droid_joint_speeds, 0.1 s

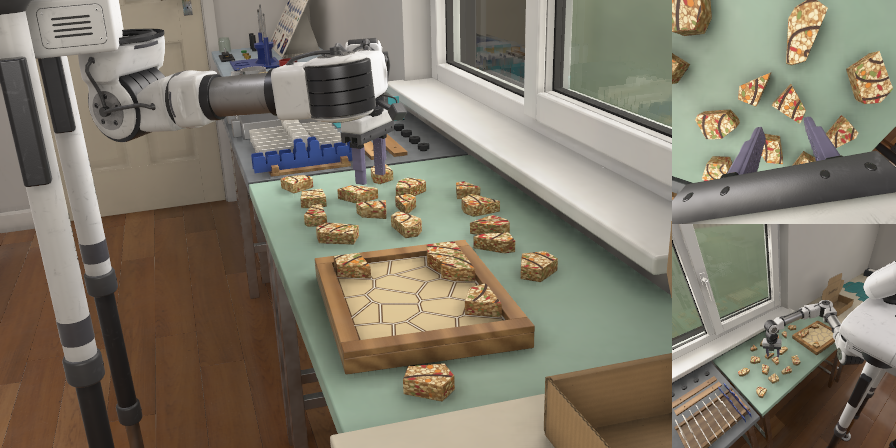R joints 40 95 -92 117 93 -86 -54, 654 135 79, 0 0 -100, -75 -66 0, 55. Torso joints 572. Base. Camera 320 -1262 542, 17 92 -37, 98 -21 -7

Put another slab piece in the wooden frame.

[-0.56, -0.10, -0.07, -0.20, -0.11, -0.03, -0.08, 0.50, 0.000, 0.000, 0.000, 0.00]
